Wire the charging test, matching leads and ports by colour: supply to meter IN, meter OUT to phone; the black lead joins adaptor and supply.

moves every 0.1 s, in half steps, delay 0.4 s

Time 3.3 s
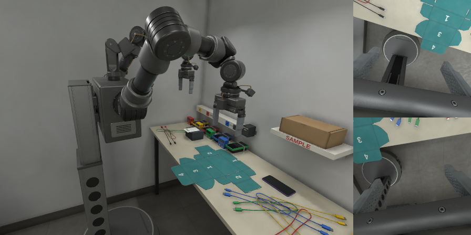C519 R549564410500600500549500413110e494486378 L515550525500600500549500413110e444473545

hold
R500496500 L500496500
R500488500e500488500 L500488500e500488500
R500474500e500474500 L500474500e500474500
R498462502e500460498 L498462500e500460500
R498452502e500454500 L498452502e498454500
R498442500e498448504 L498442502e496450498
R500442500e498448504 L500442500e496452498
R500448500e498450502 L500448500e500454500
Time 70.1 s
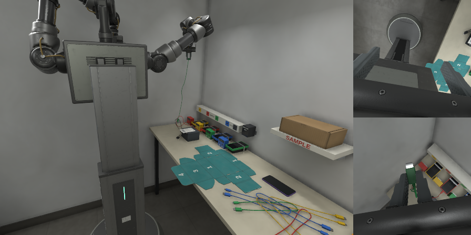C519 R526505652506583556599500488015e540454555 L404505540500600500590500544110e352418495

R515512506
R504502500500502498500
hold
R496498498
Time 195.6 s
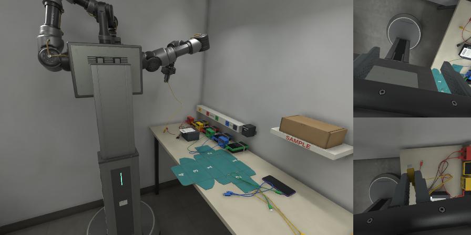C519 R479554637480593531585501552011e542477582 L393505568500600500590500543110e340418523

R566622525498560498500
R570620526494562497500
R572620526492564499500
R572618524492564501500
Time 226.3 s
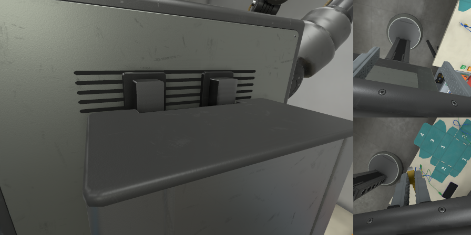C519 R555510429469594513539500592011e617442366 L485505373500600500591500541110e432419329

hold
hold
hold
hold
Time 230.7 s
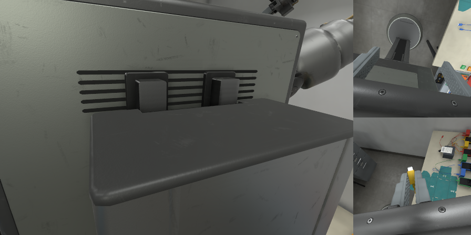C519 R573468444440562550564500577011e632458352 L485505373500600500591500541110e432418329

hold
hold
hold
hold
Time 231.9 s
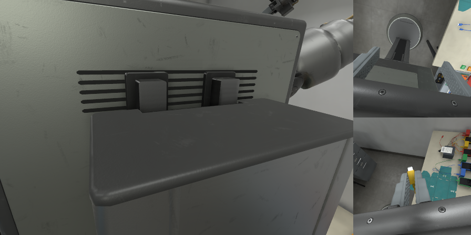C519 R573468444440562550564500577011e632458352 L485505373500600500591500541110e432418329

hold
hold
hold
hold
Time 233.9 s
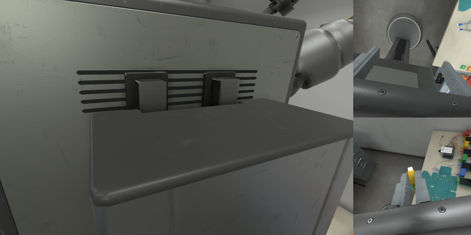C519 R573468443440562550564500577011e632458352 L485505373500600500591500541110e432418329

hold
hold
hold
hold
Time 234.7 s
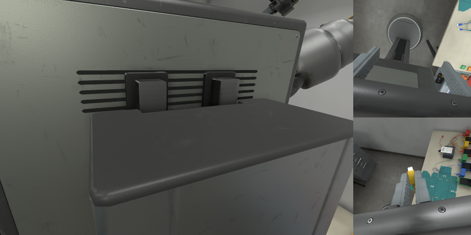C519 R573468443440562550564500577011e632458352 L485505373500600500591500541110e432418329

R468572478480518480500e477464493
R463584474474520477500e470456501
R459588469472522477500e464454514
R459588469472522477500e468462535
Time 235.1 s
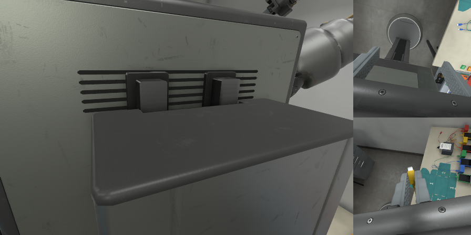C519 R572472442444566550566500575011e631457352 L486505373500600500591500541110e432418329

R461588468472522477500e466464549
R465586470470520479500e467468563
R467580470472520481500e461466562
R470564477477516487500e464472552
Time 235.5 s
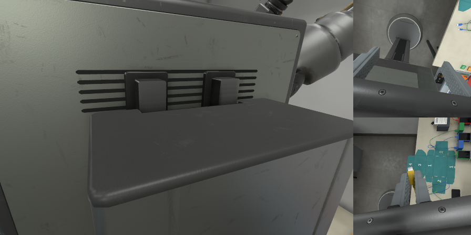C519 R566486438460579545575500566011e626449352 L485505373500600500591500541110e432418329

R480542484485510492500e475484540
R489520491490504497500e491496525
Re499502512
R502500498500500500500
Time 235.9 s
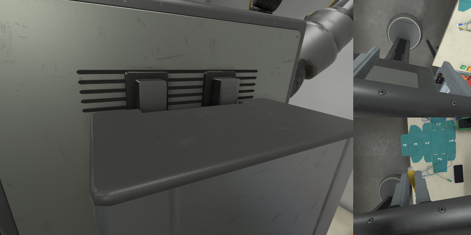C519 R558505431480593532585499553011e619442363 L485505373500600500591500541110e432418329

R502498498
hold
hold
B501500500
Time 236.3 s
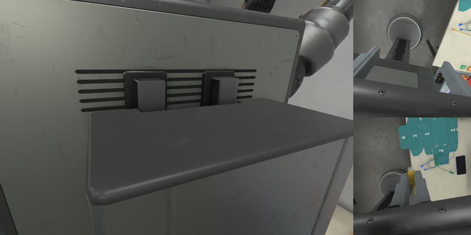C519 R556509430484595527586500550011e616440368 L485505373500600500591500541110e432418329

B505500500
B511500500
B516500500
B521500500
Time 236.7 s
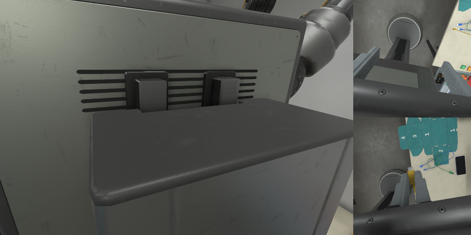C519 R556509430484595528586500550011e616440368 L485505373500600500591500541110e432418329

B526500500
B531500501
B536500501
B541500500
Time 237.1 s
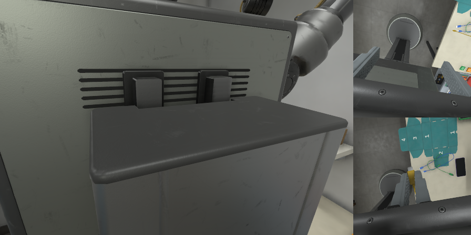C519 R555508432484595528586500550011e614440371 L484505375500600500591500541110e430418333

B546500500
B550500500
B553500501
B557500501
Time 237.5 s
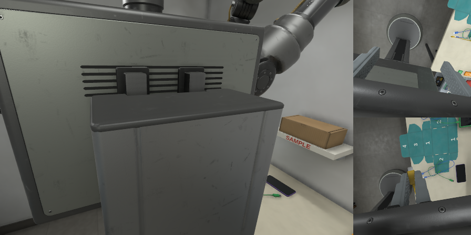C519 R548508446484595528586500551011e609440383 L478505389500600500591500542110e425418344

B560500501
B564500501
R498500502 B566500501
B570500501
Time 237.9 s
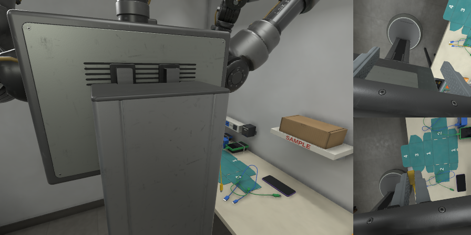C519 R539508466484595528586500551011e600440402 L469505409500600500591500542110e416418363

B572500500
B573500500
B575500501
B575500501
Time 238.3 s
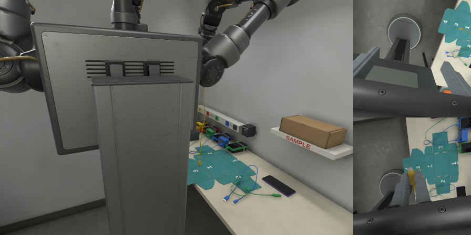C519 R527508491484595528586500551011e589440427 L457505434500600500591500542110e405418387

B577500501
B577500501
B577500501
B577500501
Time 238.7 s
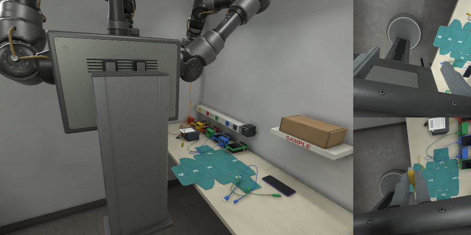C519 R514509520484595528586500551011e576440455 L444505463500600500591500542110e392418415

B575500501
B575500501
B573500501
B571500501
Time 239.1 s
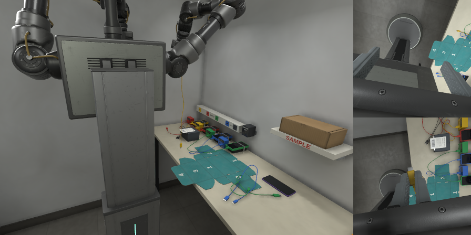C519 R500508550483595528586500551011e562440485 L430505492500600500591500542110e378418445

B568500501
B567500500
B564500500
B560500501
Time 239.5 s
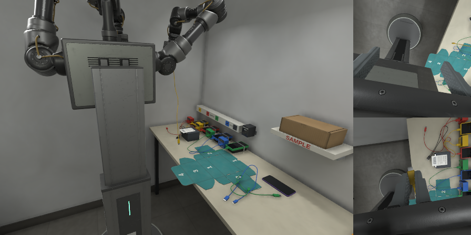C519 R486508578483595528586500551011e548440514 L416505521500600500591500542110e365418473

B557500501
B553500501
B548500500
B544500500
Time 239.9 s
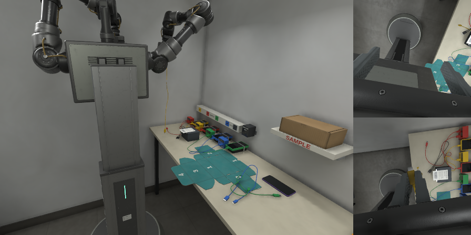C519 R474509604483595528586500552011e536440540 L404505546500600500591500543110e353418499

B540500500
B536500501
B531500501
B526500500
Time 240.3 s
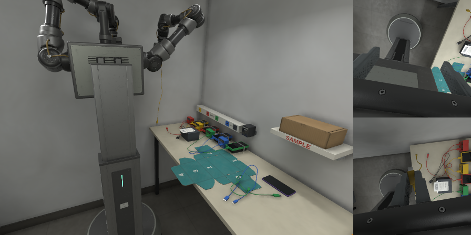C519 R464509624483595527586500552011e526440561 L395505566500600500590500543110e343418519

B521500500
B515500500
B510500500
hold
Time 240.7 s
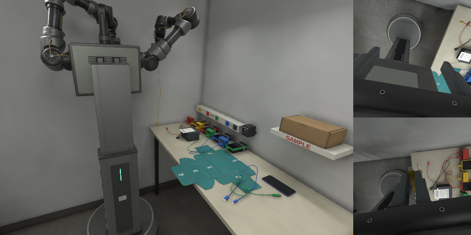C519 R458509637483595527585500552011e520440575 L389505579500600500590500543110e336418533

hold
hold
hold
hold
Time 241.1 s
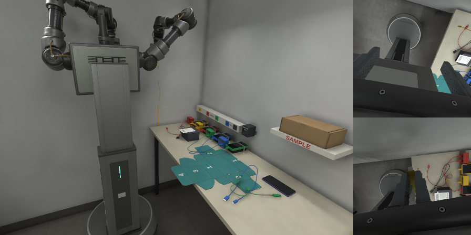C519 R456509643483595527585500552011e517440581 L386505584500600500590500543110e333418540

hold
hold
hold
hold
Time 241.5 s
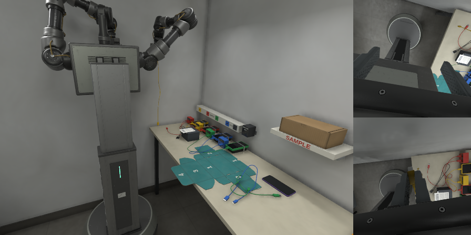C519 R456508642483595528585500552011e517440581 L386505584500600500590500543110e333418540

R508518497498504500500
R519542496496508498500
R532580498492514495500
R545608497489520495500
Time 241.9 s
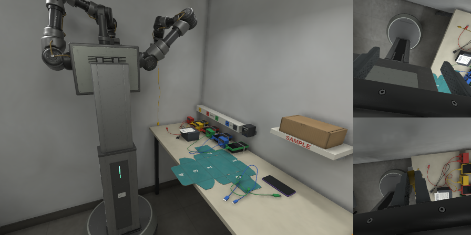C519 R456509642483595528586500552011e517440581 L386505584500600500590500543110e333418540

R553628496487524494500
R555632494485524494500
R557634492485524492500
R557634490485526494500
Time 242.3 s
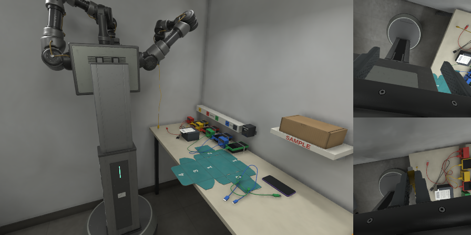C519 R460519641487596525589500546011e518443584 L386505584500600500590500543110e333418540

R553632490487526494500
R553634490486526496500
R555634492486524496500
R555634494486526496500
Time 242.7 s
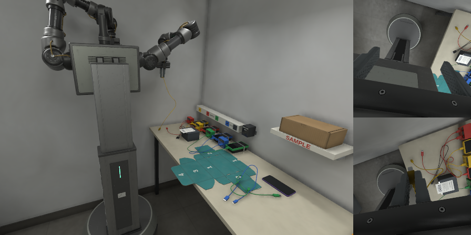C519 R470542641493598518594501533011e523454596 L386505584500600500590500543110e333418540

R561630495490530497500
R565626495496536498500
R575620498506544499500
R583614499514552498500
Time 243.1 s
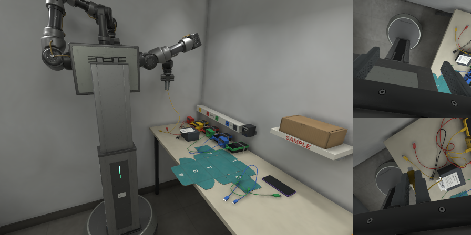C519 R482572639498600507599501514011e529472606 L386505584500600500590500543110e333418540

R590612502519556496500
R592610504521558494500
R594612504521560492500
R594610504519560490500
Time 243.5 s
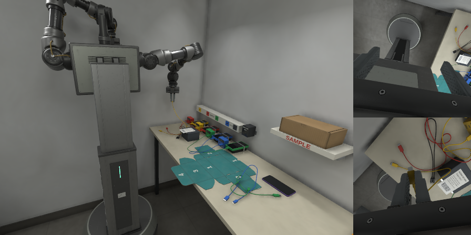C519 R495597638501600506599500488011e534489607 L386505584500600500590500543110e333418540

R594612502517560488500
R588606504515556488500
R568584504511546489500
R545558507507534493500
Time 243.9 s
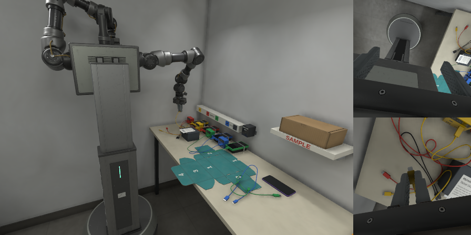C519 R513619639510598516587500450011e536497607 L386505584500600500590500543110e333418540

R529542511504526496500
R525540511504524498500e500556482
R527540509502524498500e504562468
R534542504502526498500e502568464
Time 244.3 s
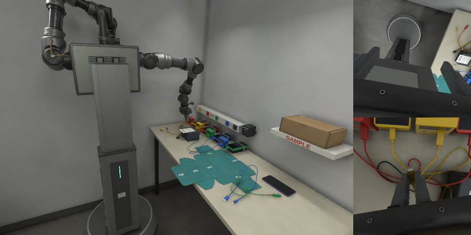C519 R528639639523596519565499424011e536514606 L386505584500600500590500543110e333418540

R532544506502526498500e495568473
R517530508502518500500e494546485
R506514505500508500500
hold
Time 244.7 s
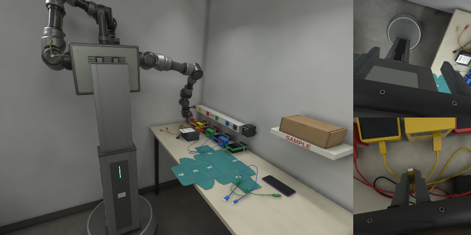C519 R534647641527595516551500414011e536525604 L386505584500600500590500543110e333418540

hold
hold
hold
R508502501498500504500
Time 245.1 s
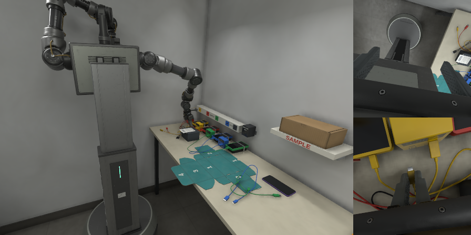C519 R537652642529595513542500409011e535534600 L387505584500600500590500543110e333418540

R518504502495500509500
R532508502492500515500
R540510502492500519500
R540508506494502515500
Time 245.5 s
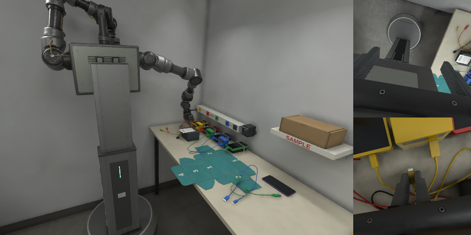C519 R537652641529595513543500409011e535535600 L386505584500600500590500543110e333418540

R533502508
R527500509
R523500511500500498500
R527500513503500494500
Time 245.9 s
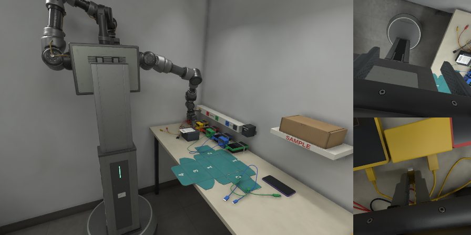C519 R544654642519598508542500409011e535535600 L386505584500600500590500543110e333418540

R531500513
R530500515
hold
hold
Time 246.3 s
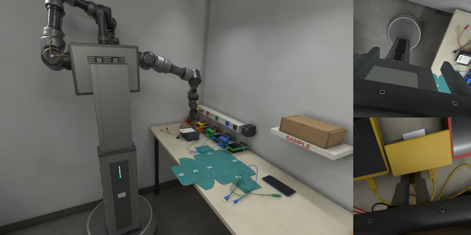C519 R546654643515599507542500409011e534536600 L385505583500600500590500543110e333418540

hold
R527500513
R521500510
R509500505503500492500
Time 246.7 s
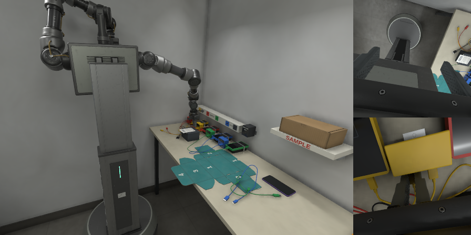C519 R546654643514599507542500409011e534537600 L385505583500600500590500543110e333418540

R498496500
R476490495
R457486491500500500500
R451482492
R458484495
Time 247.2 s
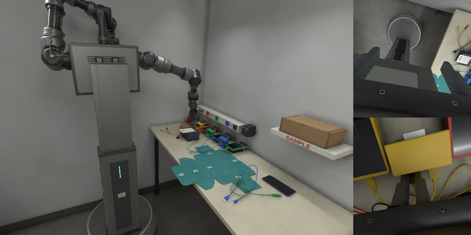C519 R546654643516598507542500409011e535536600 L386505584500600500590500543110e333418540

R474490499
hold
hold
R502502498
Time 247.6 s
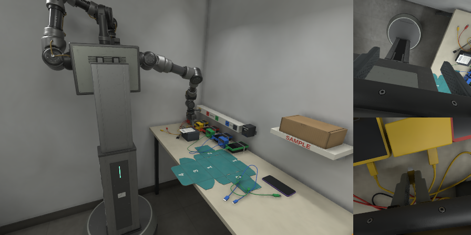C519 R539651641516598508542500409011e536533600 L386505584500600500590500543110e333418540

hold
hold
hold
R506502501
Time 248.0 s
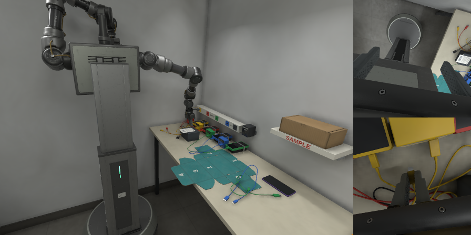C519 R537651642516598507542500409011e536532601 L386505584500600500590500543110e333418540

R518506500
R530512501
R536514502
R534510504
